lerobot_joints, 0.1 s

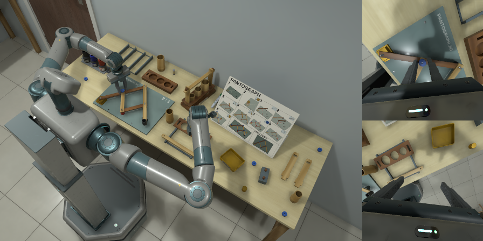R joints 100 86 -82 129 -78 103 -106, 389 -463 204, 0 0 -100, -50 -87 0, 128. L joints 85 41 -92 126 84 -89 -19, 479 161 64, 1 0 -100, 97 -25 1, 34. Torso joints 629. Base. Camera -244 -871 1534, 44 34 -83, 62 -78 0
{"right_j1.pos": 99.7, "right_j2.pos": 86.4, "right_j3.pos": -81.7, "right_j4.pos": 128.7, "right_j5.pos": -78.1, "right_j6.pos": 103.3, "right_j7.pos": -106.4, "right_grip.pos": 100, "left_j1.pos": 85.5, "left_j2.pos": 40.7, "left_j3.pos": -91.5, "left_j4.pos": 126.3, "left_j5.pos": 83.7, "left_j6.pos": -88.5, "left_j7.pos": -18.9, "left_grip.pos": 27, "t1.pos": 628.8, "forward.pos": 0.0, "left.pos": 0.0, "turn_left.pos": 0.0}

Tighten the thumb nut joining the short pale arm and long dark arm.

{"right_j1.pos": 99.7, "right_j2.pos": 86.5, "right_j3.pos": -81.7, "right_j4.pos": 128.7, "right_j5.pos": -78.2, "right_j6.pos": 103.2, "right_j7.pos": -106.4, "right_grip.pos": 100, "left_j1.pos": 84.4, "left_j2.pos": 40.7, "left_j3.pos": -90.2, "left_j4.pos": 126.1, "left_j5.pos": 83.7, "left_j6.pos": -89.5, "left_j7.pos": 19.9, "left_grip.pos": 27, "t1.pos": 629.5, "forward.pos": 0.0, "left.pos": -0.2, "turn_left.pos": 0.0}
